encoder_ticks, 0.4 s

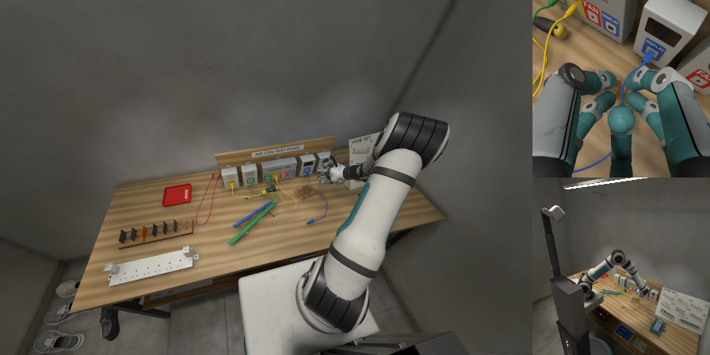R joints 46 40 107 74 49 4, 577 -269 158, 65 38 -66, -11 -81 -58, 22, tips 0 -22 146, 19 -6 146, 8 11 146, 12 -17 93, -14 -4 146. Torso joints 784. Base. Head -14 49. Camera 18 166 878, 64 -16 -75, -24 -97 0
2570,2506,3267,2891,2610,2093,22,0,-22,146,19,-6,146,8,11,146,12,-17,93,-14,-4,146,784,0,0,2048,1889,2602

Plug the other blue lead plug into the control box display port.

2613,2539,3146,2608,2790,2093,22,0,-23,146,19,-6,146,8,11,146,12,-17,93,-14,-4,146,784,0,0,2048,1891,2602
